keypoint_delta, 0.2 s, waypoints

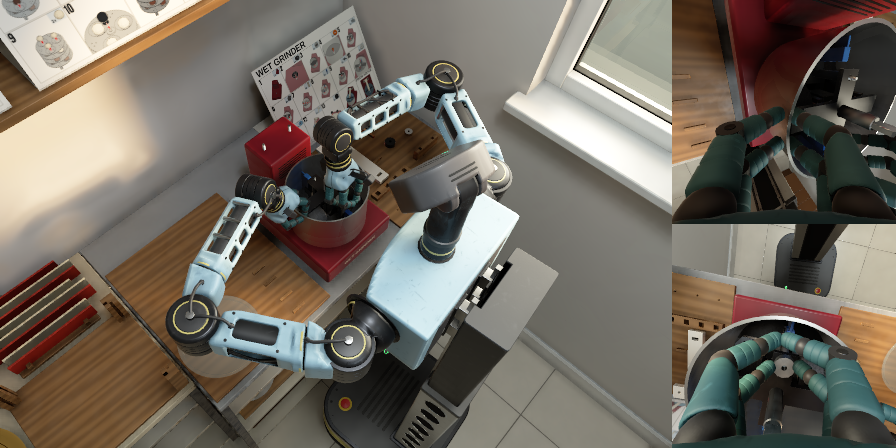R 37 1088 734, 16 98 -10, -54 0 -84, 0, tips 19 -8 127, 19 4 126, -19 17 131, -19 -17 131. L -88 1099 704, 32 89 33, 62 -46 63, 0, tips 19 8 131, 19 -6 130, -19 -7 130, -19 7 130. Base. Camera 1311, 1 85 52, 100 -1 0

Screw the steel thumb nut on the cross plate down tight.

R502499502488501473473501491t500506497i500490495m500474487r500526487 L499499499501499501501499501t500481490i499526484m499525484r500468475 B500500500
